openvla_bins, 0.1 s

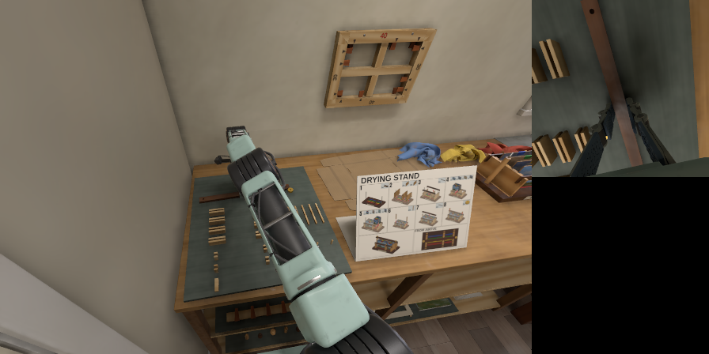R -104 62 997, 0 75 67, -21 -65 73, 26. Base. Camera 746, 0 -75 -67

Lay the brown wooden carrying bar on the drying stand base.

128 128 128 128 128 128 28 128 128 128
